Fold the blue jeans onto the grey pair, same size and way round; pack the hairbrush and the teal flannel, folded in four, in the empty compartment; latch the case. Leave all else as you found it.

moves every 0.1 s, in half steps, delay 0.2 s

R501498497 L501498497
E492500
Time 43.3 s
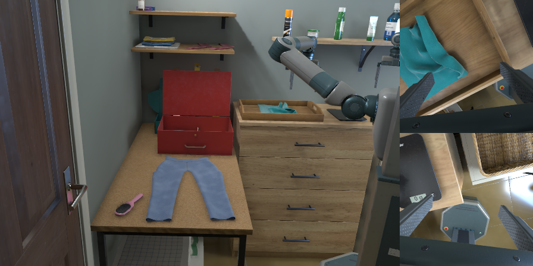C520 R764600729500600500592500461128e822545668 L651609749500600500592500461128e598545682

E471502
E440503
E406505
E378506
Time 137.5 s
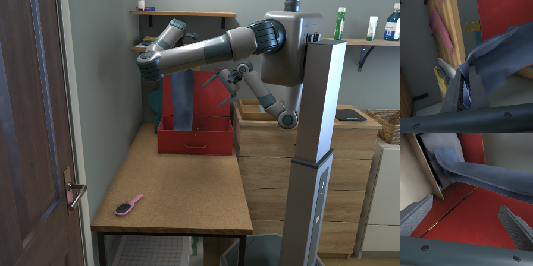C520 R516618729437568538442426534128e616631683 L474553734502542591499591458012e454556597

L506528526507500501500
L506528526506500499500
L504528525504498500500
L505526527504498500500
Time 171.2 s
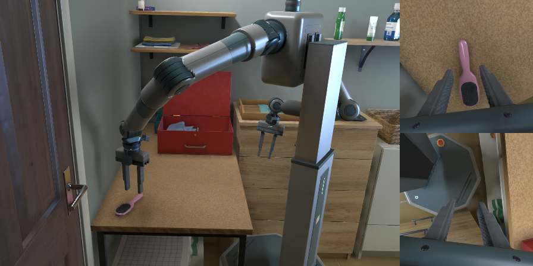C520 R584676657485598487405489530044e679613659 L435677567500600500592500460051e479550525

hold
hold
L502496502
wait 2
L502504502
L504512503
L504526503
L504536503
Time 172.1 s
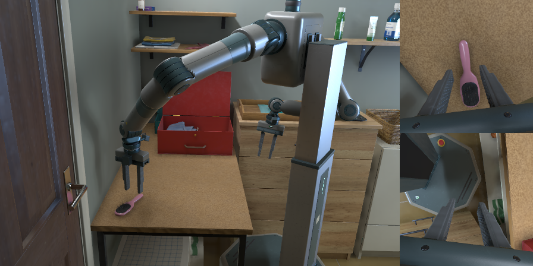C520 R584676657485598487405489530044e679613659 L435678568500600500592500460051e479551526

L502542502
L502544502
L502540502
R502500500 L502532502498498500497
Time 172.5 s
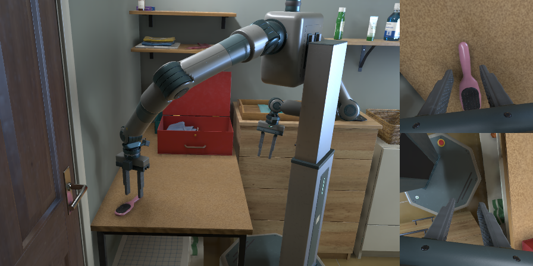C520 R584676657485598487405489530044e679613659 L435685568500600500592500460051e478556529

L502524502
L502514502
L502508500
hold
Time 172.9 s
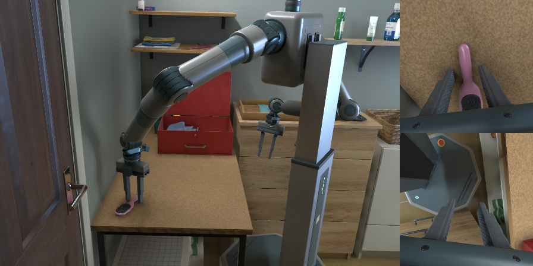C520 R584676657485598487405489530044e679613659 L435690568501600500592499461048e478560531

hold
L504496501500500502489
hold
hold
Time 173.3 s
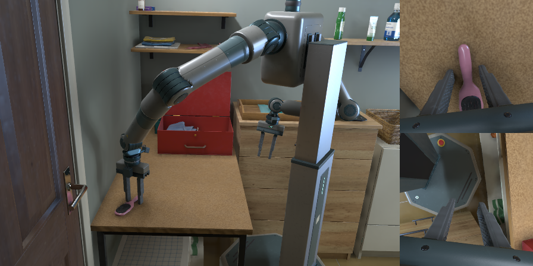C520 R584676657485598487405489530044e679613659 L435690569500600500592500461038e478560531

L502498500
hold
L502498500500500500489
hold
hold
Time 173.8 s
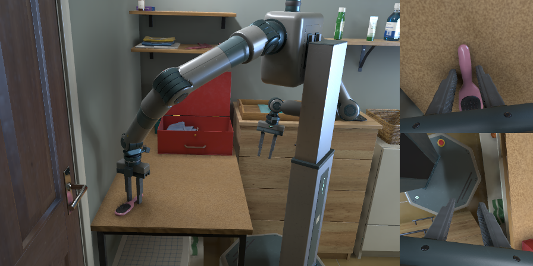C520 R584676657485598487405489530044e679613659 L435690568500600500592500461026e478560531

hold
L502496500500500500488
hold
hold
hold
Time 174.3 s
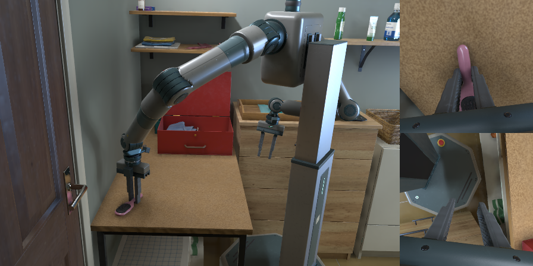C520 R584676657485598487405489530044e679613659 L435690568500600500592500461020e478560531

L502498500500500500490
L502498500500500500490
L502498502500500500490
hold
hold
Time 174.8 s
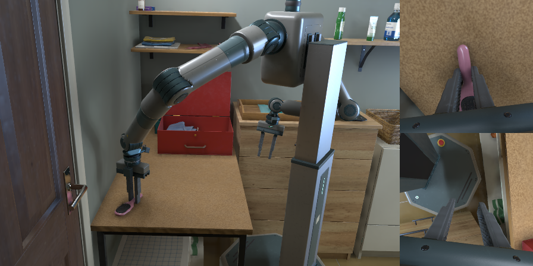C520 R584676657485598487405489530044e679613659 L435690569500600500592500461019e478560531

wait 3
L502494500
L502488500
L502480500
L504470501
L506462503
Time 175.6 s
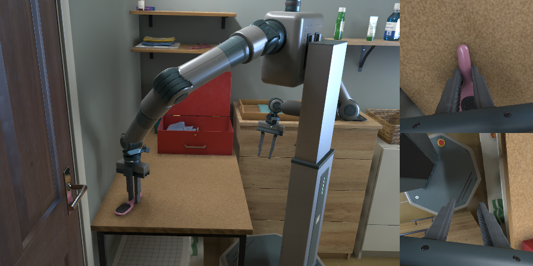C520 R584676657485598487405489530044e679613659 L435690569500600500592500461019e478559531

L506454503
L505448505
L506446509
L508446510
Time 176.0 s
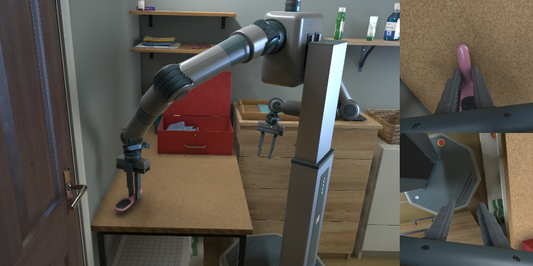C520 R584676657485598487405489530044e679613659 L435683569500600500592500461019e478555528

L510448512
L511446516
L514444525500496500500
L522442538500494500500
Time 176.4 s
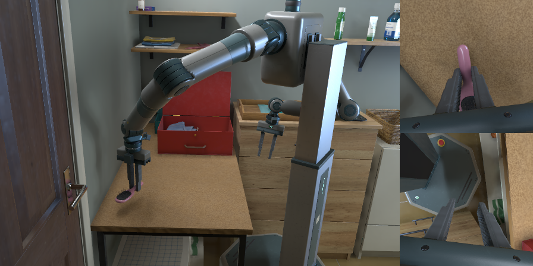C520 R584676657485598487405489530044e679613659 L436675571500600500592500461019e479550525

L529442552500492500500
L539440568500492500500
L545438581500492500500
L551438592500492498500
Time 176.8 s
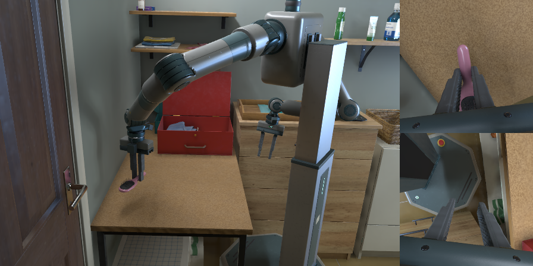C520 R584676657485598487405489530044e679613659 L440665577500600500593500464019e480546523

L555440601500492498500e480502523
L556442609500492500500
L559444614500492500500
L561450616500492500500
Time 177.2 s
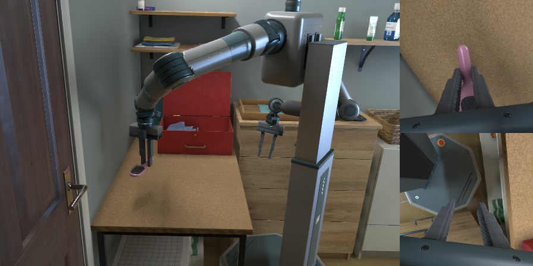C520 R584676657485598487405489530044e679613659 L448655593500600500595500469019e477546526

L563456617500492498500
L561464614500492498500
L558470612500492500500
L556478607500492500500
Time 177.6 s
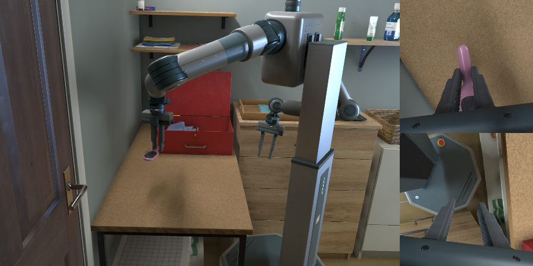C520 R584676657485598487405489530044e679613659 L458647612500600500596500474019e471552536

L555484603500492500500
L557490601500492500500e470544590
L557492603500494500500e471542596
L561492606500494500500e474542603
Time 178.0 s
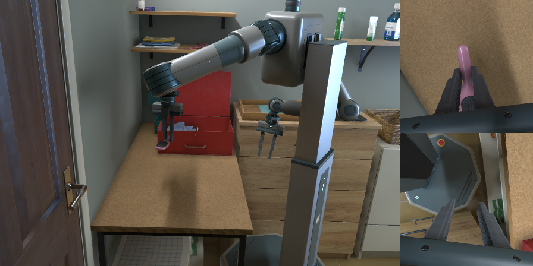C520 R584676657485598487405489530044e679613659 L468644631500600500598500478019e466560550

L560492608500492500500e479544610
L562492610500492500500e484544615
L562492610500492500500e489544618
L562492608502492500500e495540621
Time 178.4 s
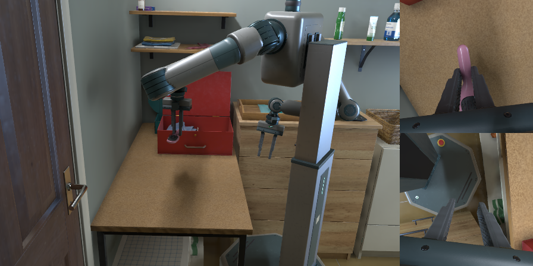C520 R584676657485598487405489530044e679613659 L477643648500600500598500483019e462567569

L559494602502492500500
L542496572
L524496539
hold
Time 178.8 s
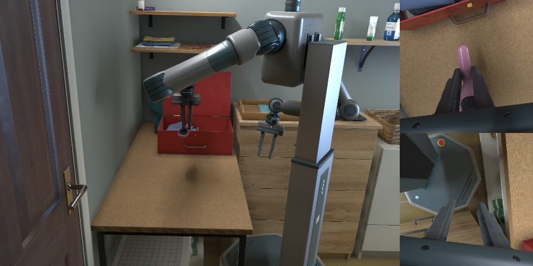C520 R584676658485598487405489530044e679613659 L487642666500600500599500487019e462574588

hold
hold
hold
hold
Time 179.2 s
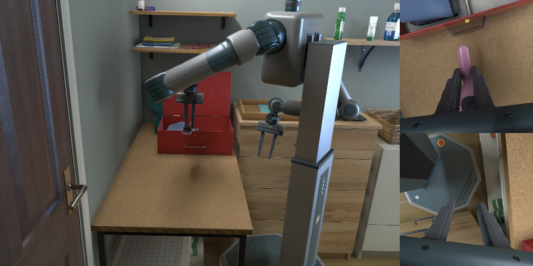C520 R584676657485598487405489530044e679613659 L489642669500600501599500488019e462574589

L518498534498498500500
L537496567498494502500
L548496594500492502500
L549496600500492502500
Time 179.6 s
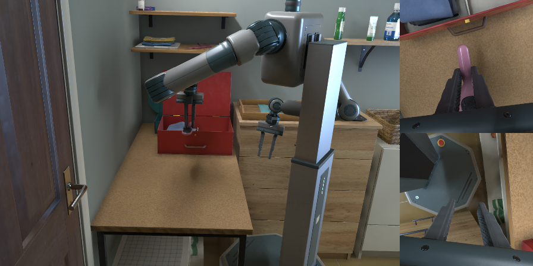C520 R584676657485598487405489530044e679613659 L490642672501600500599499488019e462575595

L546496595500492500500
L541496588502492500500
L536496584
L531498581502496500500
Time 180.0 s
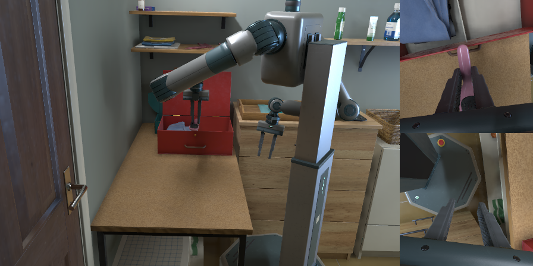C520 R584676658485598487405489530044e679613659 L498642688500600499600500493019e466579613

L529500580
L526502582500498500500
L526504582
L526506582
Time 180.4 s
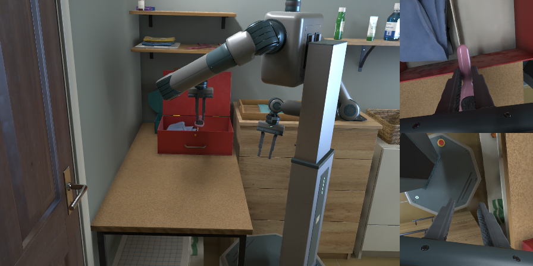C520 R584676658485598487405489530044e679613659 L503642702500600500600500496019e471580627

L525508577
L523508575
L521510567502498502500e532494562
L518512560e529494554
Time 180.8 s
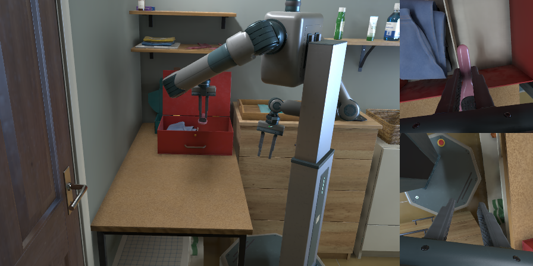C520 R584676658485598487405489530044e679613659 L507644716500600499600500496019e477580640

L514514549
L511514541
L508514526
L505516515
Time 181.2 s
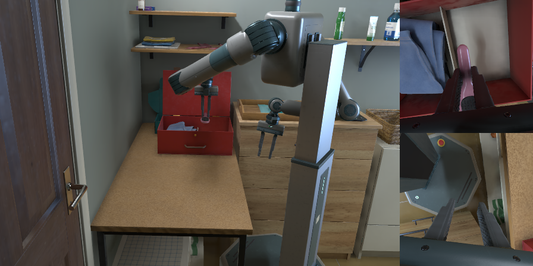C520 R584676658485598487405489530044e679613659 L510646726500600499600500497019e482580648

L503520507
L502524500
L502530498
L502536498
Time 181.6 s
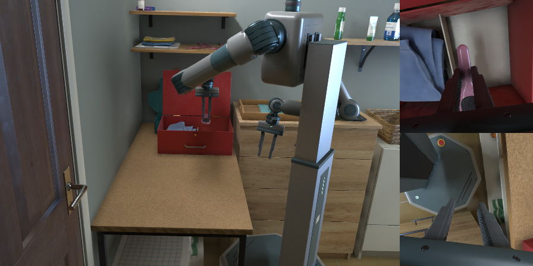C520 R584676658485598487405489530044e679613659 L511649729499600500600501497019e484581649

L500540498
L500544498
L500548498
L500552498
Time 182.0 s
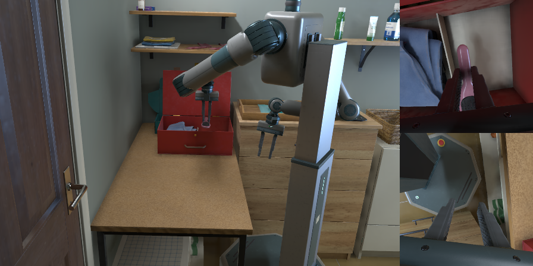C520 R584676658485598487405489530044e679613659 L511656729500600500600500497019e485584649

L500554498
L500554498
L500550498
L500542498
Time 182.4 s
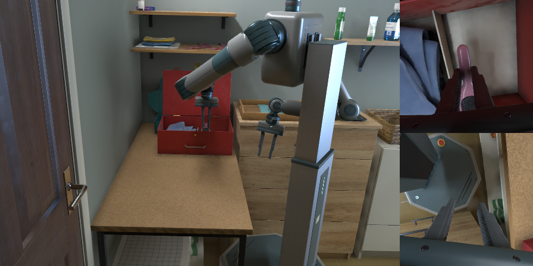C520 R584676658485598487405489530044e679613659 L511665729500600500600500497019e488588649

L500530500
L502518498
L502508498
L500502498
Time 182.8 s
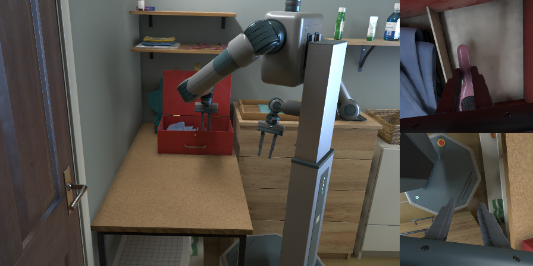C520 R584676658485598487405489530044e679613659 L510672729500600500600500497019e491590648

hold
hold
hold
hold
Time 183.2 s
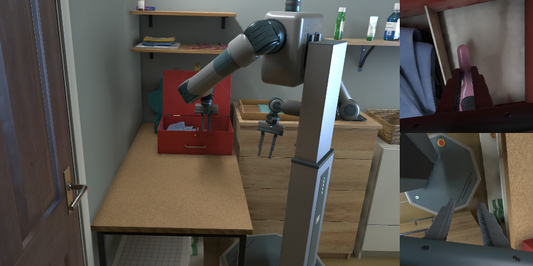C520 R584676658485598487405489530044e679613659 L510673729499600500600501497019e491590648

hold
L501498496
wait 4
L500504498
L501512496
L501522496
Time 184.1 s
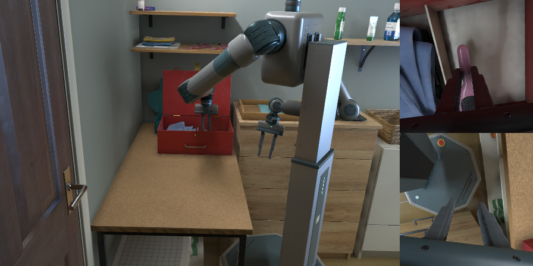C520 R584676658485598487405489530044e679613659 L510673729499600500600501497019e491590648

L499532496
L498536498500498500500
L498538498e512508502
L498534498
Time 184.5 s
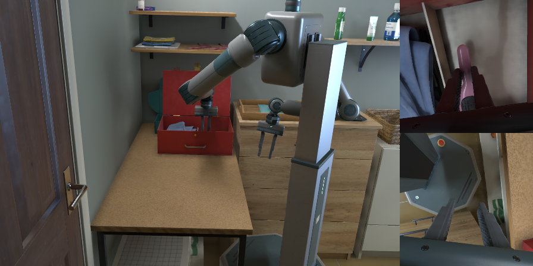C520 R584676658485598487405489530044e679613659 L510677729500600500600500497019e493592648

L499532496
L501528496
L500524498
L500520498
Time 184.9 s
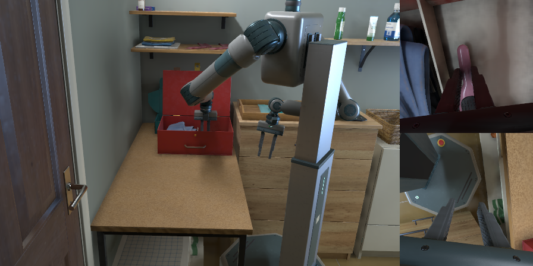C520 R584676658485598487405489530044e679613659 L510684728500600500600500498019e495594648

L502516500
L502514498
L502512498
L500508498
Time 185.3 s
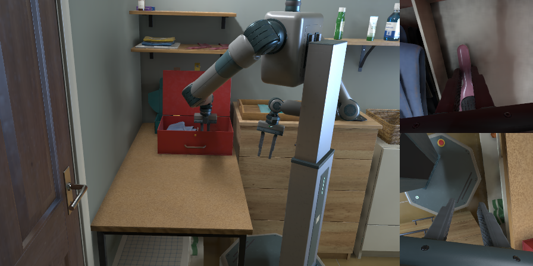C520 R584676658485598487405489530044e679613659 L510687728500600500600500498019e496595649

L500504498
hold
hold
hold
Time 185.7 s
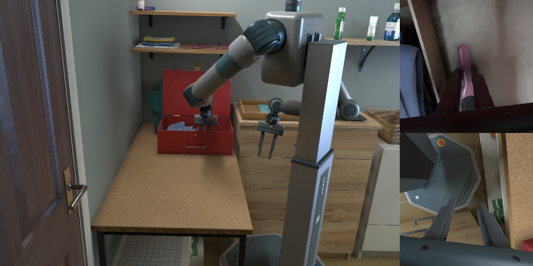C520 R584676658485598487405489530044e679613659 L510689728500600500600500498019e497595649

hold
hold
L500500498500500500504
hold
L502500498500500500510
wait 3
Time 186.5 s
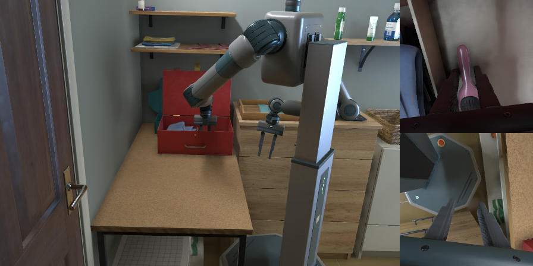C520 R584676658485598487405489530044e679613659 L510689728500600500600500498029e497595649

L500492498
L500484498
L500468498
L502450498
L502434498
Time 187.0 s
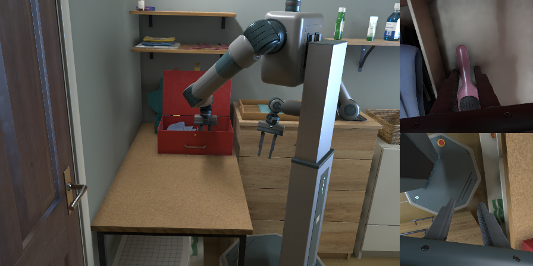C520 R584676658485598487405489530044e679613659 L510688728500600500600500498029e496595649

L503420496
L503412496e462466495
L503406494
L505406495500500500500
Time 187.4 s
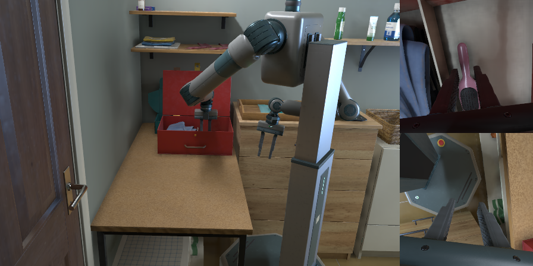C520 R584676658485598487405489530044e679613659 L510677728500600500600500498029e491591647

L507408495502498500500
L512408492504494501500
L521408487508490501500
L529404483510486502500
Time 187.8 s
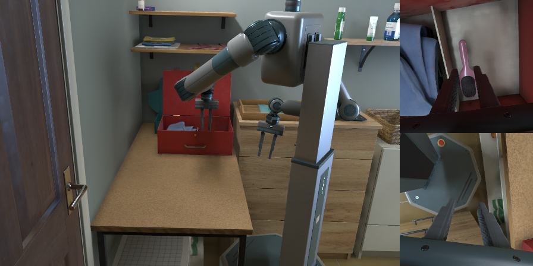C520 R584676658485598487405489530044e679613659 L511661728499600501600501499029e485586646

L536404478512484502500
L541408477512482500503
L543418477514480500500
L542426479516476499504e491498484
